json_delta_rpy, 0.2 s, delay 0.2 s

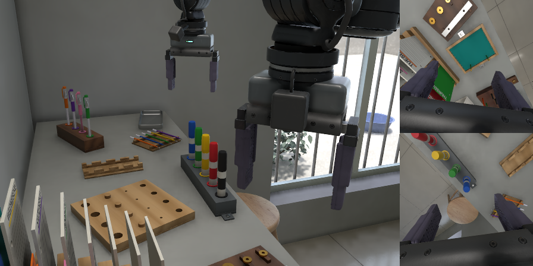R 27 -353 228, 0 0 -100, 24 -97 0, 94. L 463 -13 239, 0 0 -100, 0 100 0, 94. Base. Camera 860 63 442, -85 -40 -34, -43 90 1

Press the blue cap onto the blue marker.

{"done": true}
